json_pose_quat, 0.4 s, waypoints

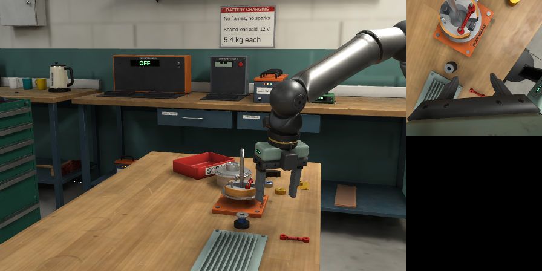R 501 176 80, 8 -11 -99, -82 -57 -1, 74. Camera 418 1104 406, 26 -94 -21, -96 -27 0
{"arm": {"position": [0.501, 0.176, 0.080], "rotation": [0.030, 0.883, -0.465, 0.064], "gripper": 0.074}}

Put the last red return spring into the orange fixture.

{"arm": {"position": [0.460, 0.233, 0.046], "rotation": [0.048, 0.723, -0.687, 0.053]}}
